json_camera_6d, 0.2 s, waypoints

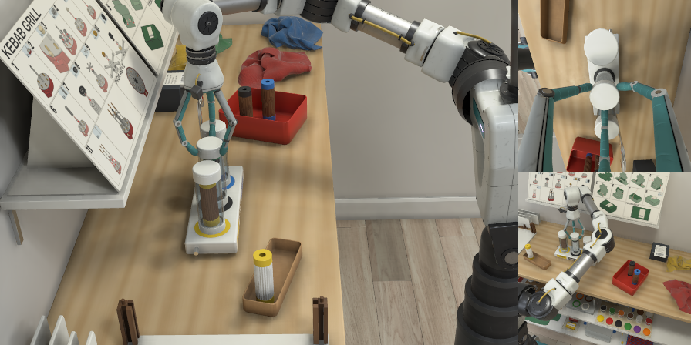R -106 -57 1666, 5 84 54, -81 -28 51, 55, tips 0 -34 200, 29 16 200, -29 17 200. Base. Camera 1042, -5 -84 -54
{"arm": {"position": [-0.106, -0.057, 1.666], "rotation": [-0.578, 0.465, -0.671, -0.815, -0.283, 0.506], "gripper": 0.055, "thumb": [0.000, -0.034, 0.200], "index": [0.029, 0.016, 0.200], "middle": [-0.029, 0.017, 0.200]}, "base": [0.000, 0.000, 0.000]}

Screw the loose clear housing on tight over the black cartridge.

{"arm": {"position": [-0.107, -0.057, 1.666], "rotation": [-0.757, 0.384, -0.529, -0.652, -0.385, 0.653], "gripper": 0.038, "thumb": [0.000, -0.023, 0.197], "index": [0.016, 0.010, 0.196], "middle": [-0.016, 0.009, 0.196]}, "base": [0.000, 0.000, 0.000]}
